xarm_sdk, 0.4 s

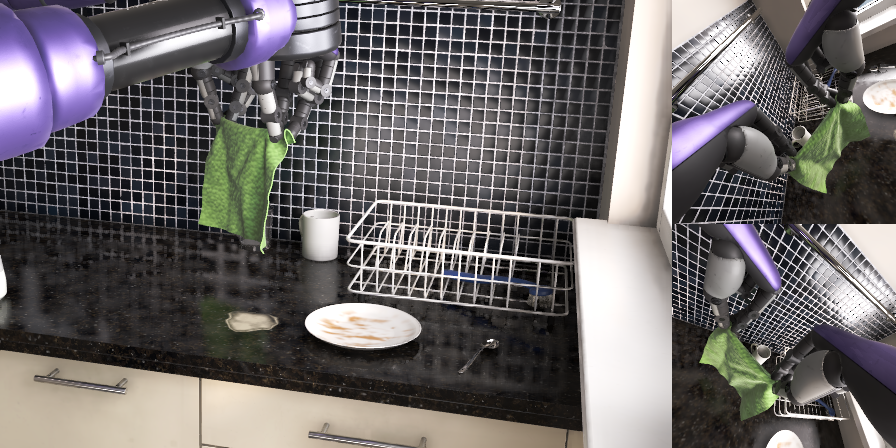R 800 311 317, 1 0 -100, 91 42 1, 0, tips 27 67 218, 43 90 220, 11 92 219, -18 75 98, -39 73 89. L 779 508 315, 0 0 -100, -97 23 0, 0, tips 26 -66 219, 42 -90 220, 10 -90 220, -18 -75 98, -39 -73 89. Camera -12 -1170 614, 52 81 -27, 85 -53 4
right.set_servo_cartesian([800.2, 310.6, 317.2, 179.6, -0.1, 114.9])
right.set_gripper_position(0)
right.move_thumb(26.9, 66.7, 218.4)
right.move_index(42.8, 90.0, 220.3)
right.move_middle(11.1, 91.9, 219.2)
right.move_ring(-17.9, 75.1, 97.8)
right.move_little(-39.0, 73.3, 89.0)
left.set_servo_cartesian([779.1, 508.4, 315.0, 179.9, 0.0, -103.2])
left.set_gripper_position(0)
left.move_thumb(25.8, -66.2, 218.8)
left.move_index(41.6, -90.0, 220.5)
left.move_middle(10.4, -90.2, 220.0)
left.move_ring(-17.6, -74.9, 97.7)
left.move_little(-38.5, -73.0, 88.6)

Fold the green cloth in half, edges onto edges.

right.set_servo_cartesian([802.3, 310.5, 310.6, 179.6, -0.1, 114.9])
right.move_thumb(28.5, 92.6, 209.3)
right.move_index(38.9, 77.0, 215.6)
right.move_middle(10.2, 82.3, 214.6)
right.move_ring(-17.5, 75.2, 97.4)
right.move_little(-38.2, 73.3, 89.1)
left.set_servo_cartesian([781.2, 508.4, 309.2, 179.9, 0.0, -103.2])
left.set_gripper_position(2)
left.move_thumb(28.1, -93.5, 209.7)
left.move_index(38.4, -77.0, 215.6)
left.move_middle(9.5, -77.7, 213.9)
left.move_ring(-18.4, -75.1, 97.4)
left.move_little(-37.6, -72.8, 88.8)
